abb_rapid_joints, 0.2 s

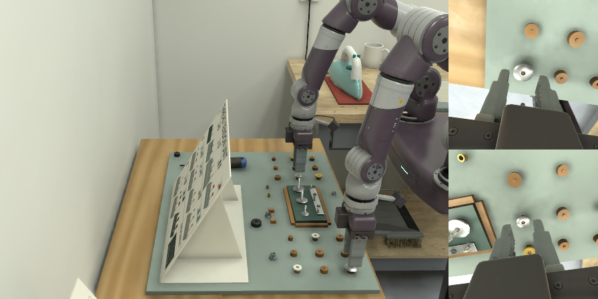R joints -8 14 39 105 0 21 7, 377 -144 59, 0 0 -100, 1 -100 0, 28. L joints 19 9 40 117 -1 14 -18, 314 276 60, 0 0 -100, 0 -100 0, 37. Torso joints 699. Base. Camera 604 1219 781, -1 -90 -44, -100 1 0
T_ROB_R: MoveAbsJ [-8.1,14.4,39.1,105.3,0.0,21.0,7.4], vmax, fine, tool0;
T_ROB_R: g_MoveTo 27.7;
T_ROB_L: MoveAbsJ [18.9,9.0,39.8,117.2,-0.8,13.7,-18.2], vmax, fine, tool0;
T_ROB_L: g_MoveTo 37.2;
Set_torso [699.4];
Set_base [0.0,0.0,0.0];

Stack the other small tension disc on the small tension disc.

T_ROB_R: MoveAbsJ [-8.1,15.1,39.5,104.9,-0.2,20.3,7.6], vmax, fine, tool0;
Set_base [0.0,-0.1,0.0];
